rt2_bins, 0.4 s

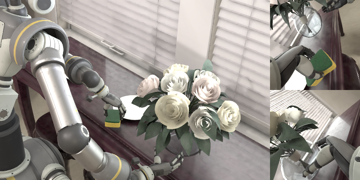R 435 -556 770, 86 49 12, 50 -87 0, 81, tips 13 -10 103, 18 89 104, 3 90 105, -11 90 102, -24 88 86. L 445 -226 741, 0 0 -100, -65 76 0, 49, tips 14 -9 105, 17 -72 106, 3 -69 105, -11 -67 102, -23 -67 92. Camera -383 -1218 1725, 58 60 -55, 73 -68 2

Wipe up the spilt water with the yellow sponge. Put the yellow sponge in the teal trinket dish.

0 128 128 128 128 128 128 0 128 128 128 128 128 128 128 128 128 128 128 128 128 128 128 141 181 150 128 129 125 147 128 128 128 128 128 128 128 128 128 128 128 128 128 128 128
